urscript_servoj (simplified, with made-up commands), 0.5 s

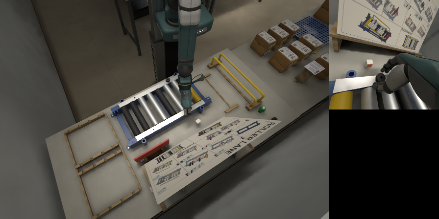R joints 14 42 128 -27 17, 521 -92 84, 6 16 -98, 89 -46 -2, 41, tips 21 20 125, 22 72 125, 6 80 123. Torso joints 742. Base. Camera 871 -325 902, -43 11 -90, 31 95 -3
servoj([0.2489, 0.7344, 2.2366, -0.4716, 0.2906])
rq_move(146)
set_thumb([0.021, 0.020, 0.125])
set_index([0.022, 0.072, 0.125])
set_middle([0.006, 0.080, 0.123])
set_torso([0.742])
set_base([0.000, 0.000, 0.0000])

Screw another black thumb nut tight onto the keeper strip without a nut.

servoj([0.1984, 0.7254, 2.2232, -0.4564, -0.3321])
rq_move(154)
set_thumb([0.021, 0.019, 0.125])
set_index([0.021, 0.073, 0.125])
set_middle([0.004, 0.073, 0.124])
set_base([0.000, 0.000, 0.0001])
